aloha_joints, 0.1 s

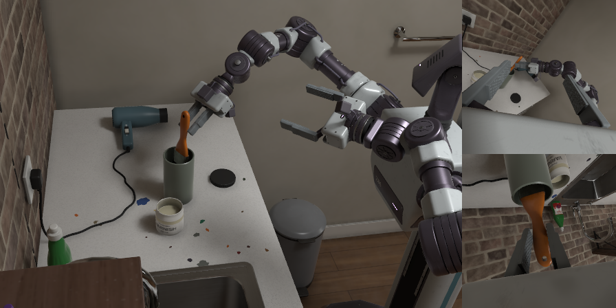R joints 125 53 -107 103 -44 3 116, 655 -202 1133, 70 43 -57, -53 85 0, 27. L joints 127 44 -64 142 -58 -20 0, 421 -4 1318, 66 -75 -7, -67 -63 39, 104. Torso joints 638. Camera 821 976 1951, -20 -78 -60, -98 20 6
[2.216, 0.773, -1.113, 2.472, -1.006, -0.358, 0.005, 1.00, 2.190, 0.920, -1.875, 1.789, -0.769, 0.046, 2.020, 0.26, 0.638]

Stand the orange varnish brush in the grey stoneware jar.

[2.217, 0.773, -1.113, 2.473, -1.007, -0.358, 0.006, 1.00, 2.116, 0.972, -1.875, 1.855, -0.700, -0.032, 1.991, 0.00, 0.638]
